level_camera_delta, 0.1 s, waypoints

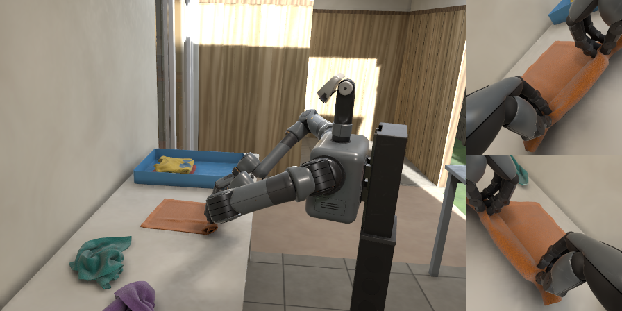R -29 757 1695, -9 100 1, -99 -9 -14, 2, tips 19 41 122, 25 60 125, 6 58 125, -13 53 121. L -49 759 1524, -7 100 0, 91 7 -40, 0, tips 18 -43 121, 25 -59 125, 6 -57 124, -13 -52 121. Base. Camera 1605, 1 30 95, 100 -3 0

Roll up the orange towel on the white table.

R488492500496501476498t503528486i498480491m500490495r500499500 L488492502497500477500t503474487i498520491m500510496r500500500 B500500500
